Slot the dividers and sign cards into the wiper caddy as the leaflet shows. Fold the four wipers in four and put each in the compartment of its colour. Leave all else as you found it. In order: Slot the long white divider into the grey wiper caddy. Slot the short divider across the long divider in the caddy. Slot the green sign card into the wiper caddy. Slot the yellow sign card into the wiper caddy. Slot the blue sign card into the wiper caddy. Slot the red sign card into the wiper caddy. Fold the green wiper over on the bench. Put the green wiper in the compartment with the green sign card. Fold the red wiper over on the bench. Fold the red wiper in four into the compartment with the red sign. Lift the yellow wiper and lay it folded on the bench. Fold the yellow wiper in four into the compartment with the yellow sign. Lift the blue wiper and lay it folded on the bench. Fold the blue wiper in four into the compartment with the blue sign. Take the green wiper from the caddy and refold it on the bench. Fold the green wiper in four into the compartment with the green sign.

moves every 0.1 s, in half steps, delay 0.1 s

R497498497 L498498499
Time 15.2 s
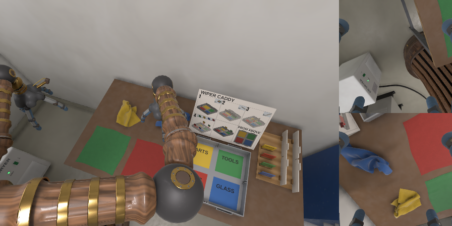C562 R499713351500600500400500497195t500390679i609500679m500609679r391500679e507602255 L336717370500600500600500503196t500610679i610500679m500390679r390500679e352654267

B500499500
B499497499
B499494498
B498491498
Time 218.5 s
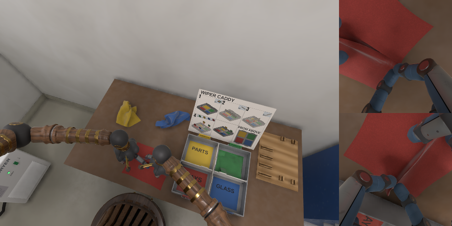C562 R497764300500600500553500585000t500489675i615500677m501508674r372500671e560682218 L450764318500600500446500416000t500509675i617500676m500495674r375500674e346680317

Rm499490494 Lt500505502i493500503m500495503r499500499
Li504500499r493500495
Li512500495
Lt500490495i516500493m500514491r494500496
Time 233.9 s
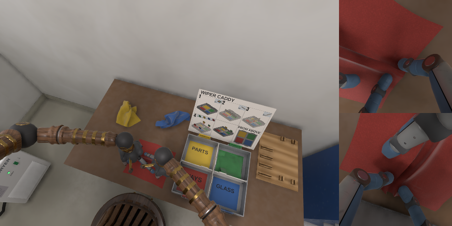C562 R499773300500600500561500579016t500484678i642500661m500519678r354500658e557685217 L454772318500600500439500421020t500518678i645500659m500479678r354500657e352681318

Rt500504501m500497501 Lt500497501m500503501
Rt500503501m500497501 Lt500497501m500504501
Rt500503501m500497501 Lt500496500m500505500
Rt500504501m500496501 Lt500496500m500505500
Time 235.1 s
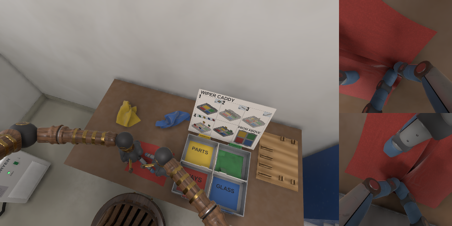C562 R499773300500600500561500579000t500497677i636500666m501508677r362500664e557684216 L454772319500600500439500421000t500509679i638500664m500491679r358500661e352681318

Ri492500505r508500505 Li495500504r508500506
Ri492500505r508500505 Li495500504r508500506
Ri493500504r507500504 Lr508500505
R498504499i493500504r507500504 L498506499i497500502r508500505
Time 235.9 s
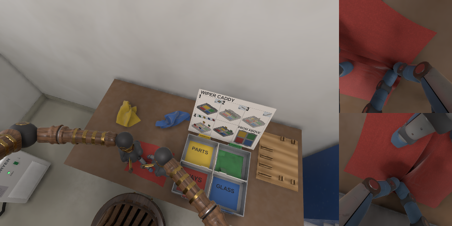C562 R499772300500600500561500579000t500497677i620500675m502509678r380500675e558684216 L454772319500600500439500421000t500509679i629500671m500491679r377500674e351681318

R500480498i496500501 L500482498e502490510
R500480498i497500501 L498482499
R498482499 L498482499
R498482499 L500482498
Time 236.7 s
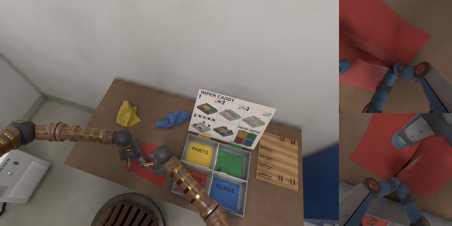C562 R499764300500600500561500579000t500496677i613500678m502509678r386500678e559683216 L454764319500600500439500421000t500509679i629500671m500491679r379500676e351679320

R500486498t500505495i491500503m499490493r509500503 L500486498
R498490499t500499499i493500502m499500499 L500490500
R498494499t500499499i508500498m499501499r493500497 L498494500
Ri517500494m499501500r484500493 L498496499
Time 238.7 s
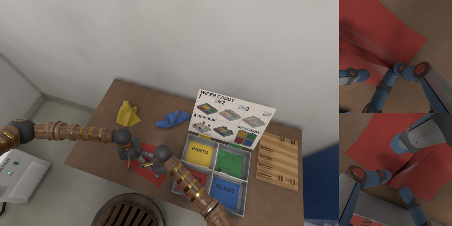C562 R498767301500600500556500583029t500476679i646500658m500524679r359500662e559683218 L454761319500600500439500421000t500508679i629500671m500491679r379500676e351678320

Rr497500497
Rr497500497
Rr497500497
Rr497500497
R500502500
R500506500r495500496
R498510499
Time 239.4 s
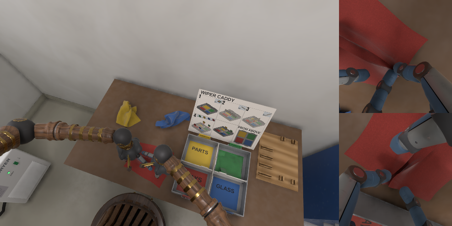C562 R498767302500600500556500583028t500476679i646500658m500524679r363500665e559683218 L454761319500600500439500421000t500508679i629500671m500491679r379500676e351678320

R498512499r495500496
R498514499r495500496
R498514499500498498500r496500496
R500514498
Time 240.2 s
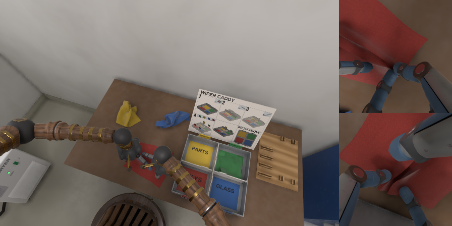C562 R498772302500600500555500584028t500476679i646500658m500524679r358500661e558684219 L454761319500600500439500421000t500508679i629500671m500491679r379500676e351678320

hold
hold
Rt500504500m500496500r497500497
hold
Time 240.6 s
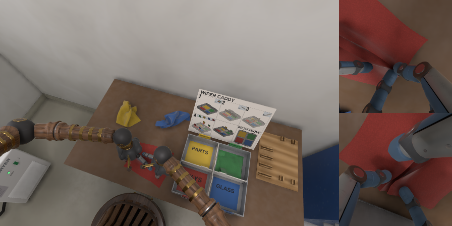C562 R498773302500600500555500584026t500477678i646500658m500523678r358500661e558684219 L454761319500600500439500421000t500508679i629500671m500491679r379500676e351678320

Rt500504501m500496501
Rt500503501m500497501r496500496
Rt500503501m500497501
Rt500504500m500496500
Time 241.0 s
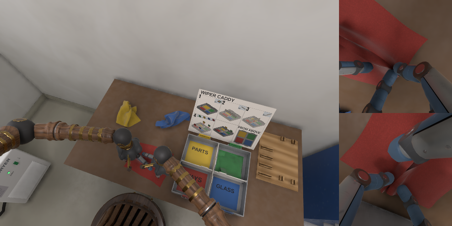C562 R498773302500600500555500584013t500484679i646500658m500516678r359500662e558684219 L454761319500600500439500421000t500508679i629500671m500491679r379500676e351678320

Rt500504500m500496500
Rt500504501m500496501
Rt500503501m500497501
Rt500504501m500497501
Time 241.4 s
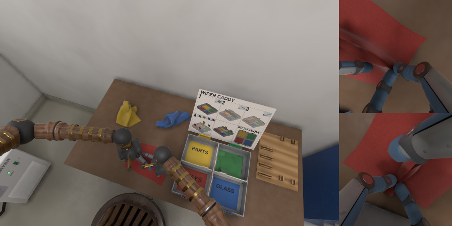C562 R498773302500600500555500584002t500490679i646500658m500511679r359500662e558684219 L454761319500600500439500421000t500508679i629500671m500491679r379500676e351678320

Rt500499500m500495500
Rt500506496i499500500m500491495r496500496
Rt500518488i496500503m500475483r499500499
Rt500529481i492500506m500463470r502500502
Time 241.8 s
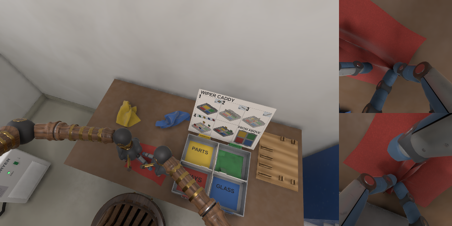C562 R498773302500600500555500584000t500490679i644500659m500509679r360500663e558684219 L454761319500600500439500421000t500508679i629500671m500491679r379500676e351678320

Rt500531478i492500506m500460466r505500504
Ri492500506r506500505
Ri492500506r507500505
Ri492500505
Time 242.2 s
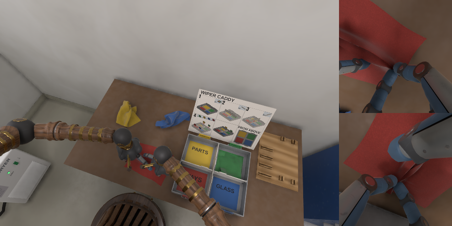C562 R498773302500600500555500584000t500491679i635500666m500509678r367500669e558684219 L454761319500600500439500421000t500508679i629500671m500491679r379500676e351678320

R500504498i492500505r503500502
R500502498i492500505
R500500498502500500500i492500504r499500499
R500494498i492500504
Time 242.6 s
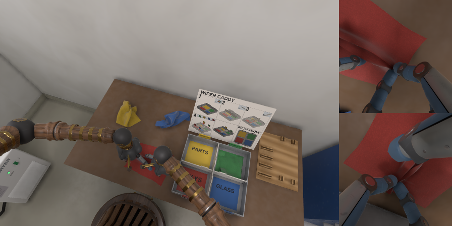C562 R498772302500600500555500584000t500491679i625500672m500509678r373500673e558684218 L454761319500600500439500421000t500508679i629500671m500491679r379500676e351678320

R500490498i493500504
R500486498
R500484498i495500503
R498482499
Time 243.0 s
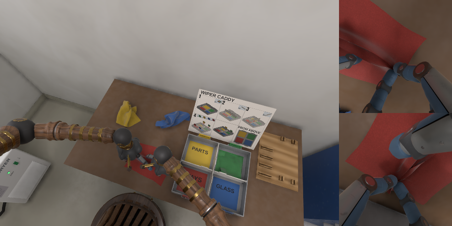C562 R498770302500600501555499584000t500491679i618500676m500509678r376500674e559683218 L454761319500600500439500421000t500508679i629500671m500491679r379500676e351678320

R498482499
R498484499
R500484498
R500484498
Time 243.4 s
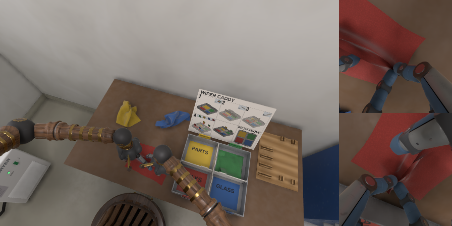C562 R498766302500600501555499584000t500491679i616500677m500509678r376500674e559683218 L454761319500600500439500421000t500508679i629500671m500491679r379500676e351678320

R498484499
R498484499
R500486498
R500486498e506494509
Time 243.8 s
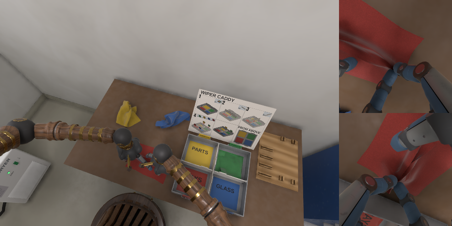C562 R498763302500600501555499584000t500491679i616500677m500509678r376500674e560682218 L454761319500600500439500421000t500508679i629500671m500491679r379500676e351678320

R498488499
R498492499
hold
hold
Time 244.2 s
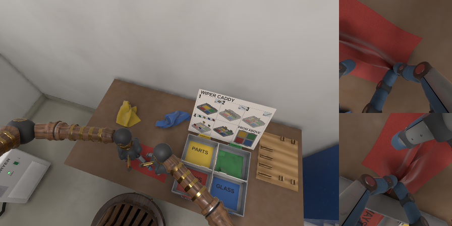C562 R498761302500600501555499584000t500491679i616500677m500509678r376500674e561681219 L454761319500600500439500421000t500508679i629500671m500491679r379500676e351678320

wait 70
R498494499 L498496499
R498490499 L498490499
R500484498 L498484499
R500478498 L498478499
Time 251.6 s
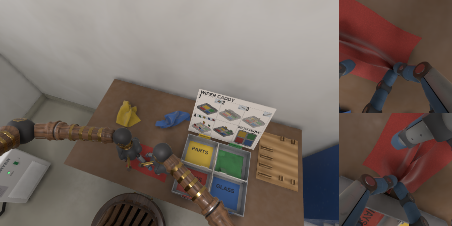C562 R498760302500600500555499584000t500491679i616500677m500509678r376500674e561681219 L454760319500600500439500421000t500508679i629500671m500491679r379500676e350678321

R498472499 L498472499
R496470499 L498468499
R493470497 L493468497e496488511
R489470496 L488470494e492488510
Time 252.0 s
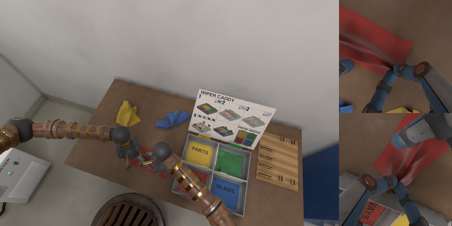C562 R498754302500600501555499584000t500491679i616500677m500509678r376500674e562680219 L454754319500600500439500421000t500508679i629500671m500491679r379500676e349676322

R483474496 L482474492500498500500e484492504
R476478493 L475480491
R471482492 L471484490500498500500
R471486492 L469488489500496500500
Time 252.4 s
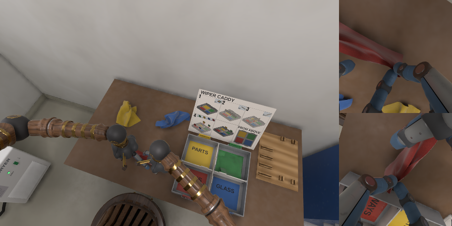C562 R494749301500600501555499584000t500491679i615500677m500509678r376500674e561681221 L450749317500600500440500420000t500508679i629500671m500491679r379500676e344675322

R471488492498498500500 L469490489
R471490490 L469488491
R469490491 L469490491499498502500
R469490491 L469490489
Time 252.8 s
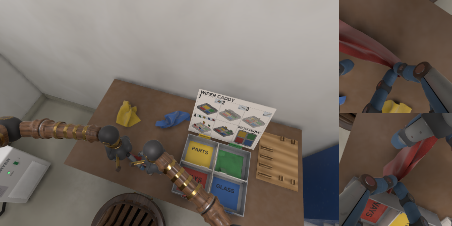C562 R489747299500600500554500584000t500491679i615500677m500509678r376500674e559682223 L444747315501600500441501419000t500508679i629500671m500491679r379500676e339674321

R471488492 L471488488500498500500
R471488492 L471488488
R469488491 L469490491500496500500
R469490491 L469490491
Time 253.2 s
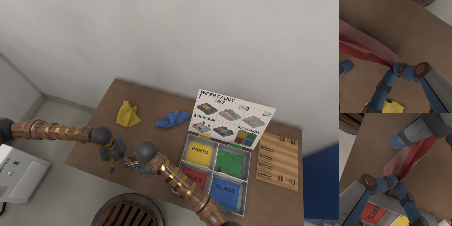C562 R481744297500600500554500584000t500491679i615500677m500509678r376500674e555685226 L436744313500600500443500418000t500508679i629500671m500491679r379500676e331673318

R471490492 L471490488
R473488492500498500500e490504517 L471490488500498500500
R475490491e497496521 L473490490
R478492493e502492524 L478492493500498502500
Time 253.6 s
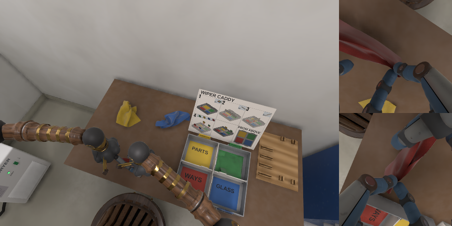C562 R475742296500600500554500584000t500491679i615500677m500509678r376500674e553686229 L430742311501600500444501417000t500508679i629500671m500491679r379500676e324671316

R485494495e505490523 L486494493
R491496498e509488521 L491496496
R495498497e507492513 L495498497
hold
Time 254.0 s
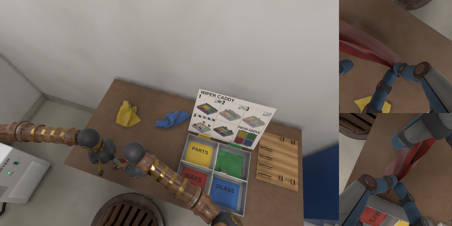C562 R472741295500600500554500584000t500491679i615500677m500509678r376500674e554684233 L427741310500600500445501417000t500508679i629500671m500491679r379500676e323670316

hold
hold
hold
hold
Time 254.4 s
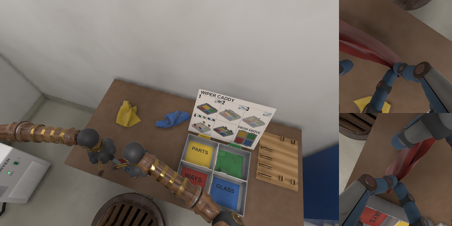C562 R472741295500600500554500584000t500491679i615500677m500509678r376500674e554684233 L427741310500600500445500417000t500508679i629500671m500491679r379500676e323670316

R501500498
L500498498
R501498498
hold
hold
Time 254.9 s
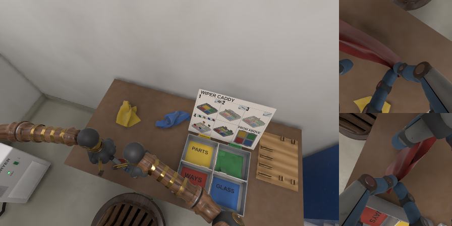C562 R472741295500600500554500584000t500491679i615500677m500509678r376500674e554684233 L427741310500600500445500417000t500508679i629500671m500491679r379500676e323670316

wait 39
R500502498 L500502498
R500506498 L500506500
R502512500 L500512502
R502518501 L503518503
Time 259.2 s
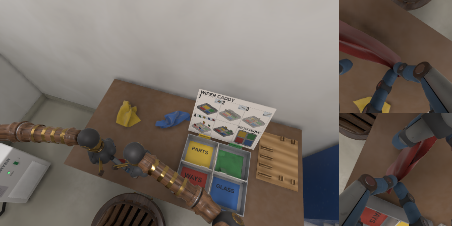C562 R472742295500600500554500584000t500491679i615500677m500509678r376500674e554684233 L427743311500600500445500417000t500508679i629500671m500491679r379500676e323670315

R501522506 L503522505
R502524510 L504522509
R505522513 L506522515
R506518517 L506518517
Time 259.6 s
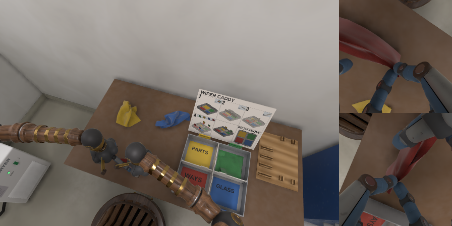C562 R473748298500600499554500584000t500491679i615500677m500509678r376500674e554684233 L428748313500600500445500417000t500508679i629500671m500491679r379500676e324671315

R509516521 L507516519
R509516521 L507514521
R507514521 L507514521e508496508
R507514521 L509514521e510498508
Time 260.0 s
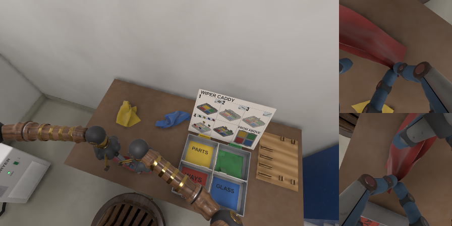C562 R475752303500600499554500584000t500491679i615500677m500509678r376500674e553684234 L429752318500600500445500417000t500508679i629500671m500491679r379500676e326671316

R509514521 L507514521e510500506
R507514521 L507514521e510500506
R507514521 L507514523
R507514521 L507514521
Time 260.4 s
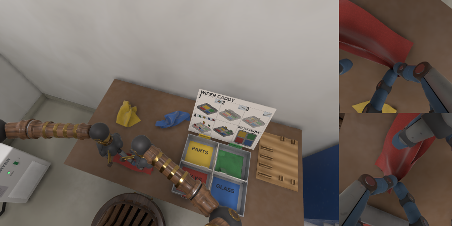C562 R477755308500600499554500584000t500491679i615500677m500509678r376500674e552684237 L431755324500600500445500417000t500508679i629500671m500491679r379500676e328671318

R507514521 L507514519
R509514521 L507514521
R509514521 L509514521
R507514521 L509514521
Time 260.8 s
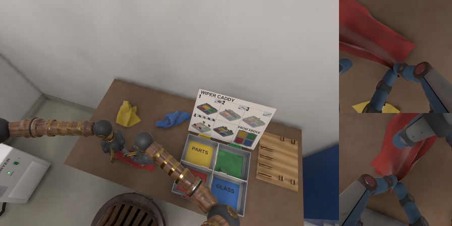C562 R478759314500600499553500585000t500491679i615500677m500509678r376500674e550684239 L433759329500600500445500417000t500508679i629500671m500491679r379500676e330672318

R507514521 L507514521
R507514519 L507514521
R508514519e499496515 L507514521
R509514521 L509514521
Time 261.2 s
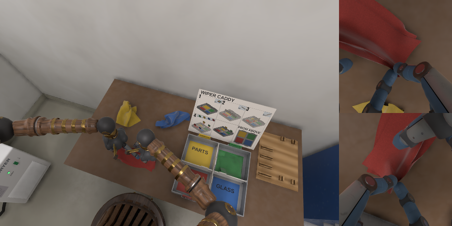C562 R480762318500600499554501584000t500491679i615500677m500509678r376500674e549684241 L435762334500600500445500417000t500508679i629500671m500491679r379500676e333673319

R509516521 L508516519
R507516521 L507516519
R507514521 L507514521
R507514519 L507514521
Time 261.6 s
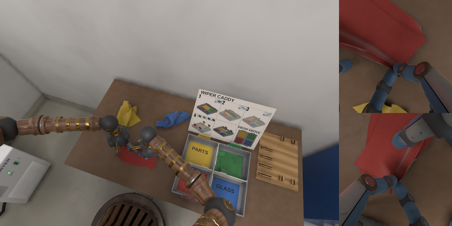C562 R482766324500600499554501584000t500491679i615500677m500509678r376500674e548684244 L436766339500600500445500417000t500508679i629500671m500491679r379500676e336673320

R507516519 L507514521e514498509
R509514521 L507514521e514498509
R508512519 L507512519e514500507
R506510515 L506510515e514500505
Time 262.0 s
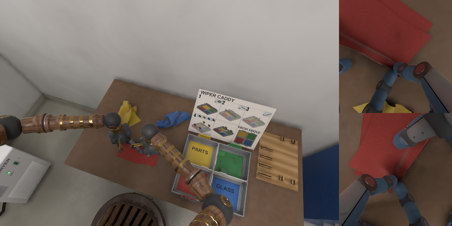C562 R484770329500600499554501584000t500491679i615500677m500509678r376500674e546684247 L438770344500600500445500417000t500508679i629500671m500491679r379500676e339673322

R504506509 L502506510
R501502506 L501504504
hold
R500500498
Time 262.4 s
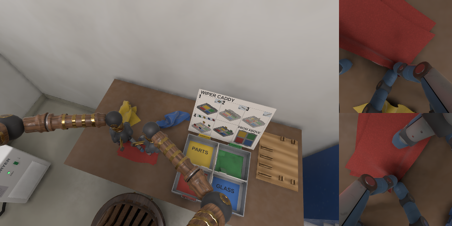C562 R484771331500600500554500584000t500491679i615500677m500509678r376500674e546684248 L438771346500600500445500417000t500508679i629500671m500491679r379500676e340673322

hold
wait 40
R500496498t500526481i503500498m500464471r493500495 L500496500t500474481i501500499m500537470r498500498
R500494498t500510491i515500492m500483486 L500494500t500490490i508500494m500518485r488500493
R500494498t500492498i517500490m500507497r485500489 L500494498t500509498i509500493m500494497r480500487
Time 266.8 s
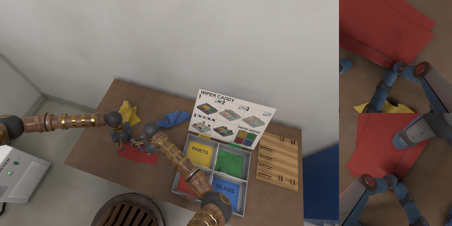C562 R484770331500600500554500584000t500490678i620500675m500509678r376500674e546684248 L439770346500600500445500417000t500509678i631500670m500491679r376500673e340673322

Rt500485500i522500486m500516500r478500484 Lt500516500i511500492m500485500r480500486
Rt500483502i519500486m500518502r479500483 Lt500517502i511500491m500482502r486500489
Rt500490502i513500490m500513503r485500488 Lt500510502m500487503
Rt500498501m500504502 Lt500502501m500495501
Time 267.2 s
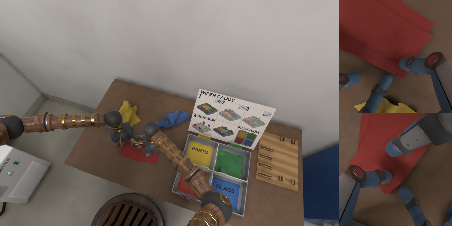C562 R484770331500600500554500584031t500474679i644500659m500525678r359500662e546684248 L439770346500600500445500417031t500526678i644500659m500475678r355500659e340673322

Rr495500496 Lm500500501
Lr499500499
hold
R501498498t500497500m500502500
R501490498m500503500 L500496498
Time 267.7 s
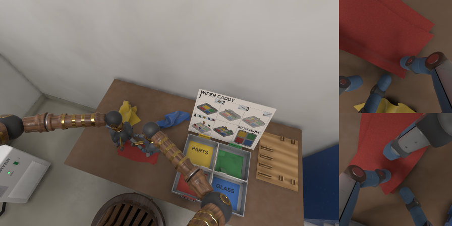C562 R484770331500600500554500584030t500475679i645500658m500525679r354500658e546684248 L439770346500600500445500417030t500525679i646500658m500475679r355500659e340673322

R500476498 L500490498r498500498
R500456498e512486509 L500484498
R499442496500498500500e517482510 L500478498
R500442490500490500500e519480510 L500468498
